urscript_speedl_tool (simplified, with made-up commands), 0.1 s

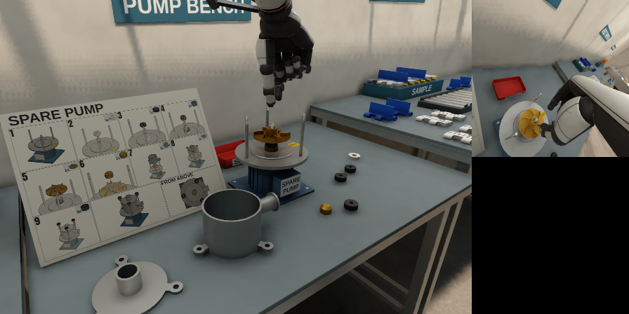R 91 168 740, 2 100 -1, 40 0 92, 22, tips 21 36 176, 22 97 178, 9 62 106, -14 57 94, -30 55 85. Base. Camera 426, -1 41 91, 100 1 0

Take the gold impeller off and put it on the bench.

speedl(in_tool([0.013, 0.000, 0.024, -0.07, -0.06, -0.06]), a=5)
rq_move(213)
set_thumb([0.000, 0.000, 0.000])
set_index([0.000, 0.000, 0.000])
set_middle([0.000, 0.000, 0.000])
set_ring([0.000, 0.000, 0.000])
set_little([0.000, 0.000, 0.000])
set_base([0.000, 0.000, 0.00])
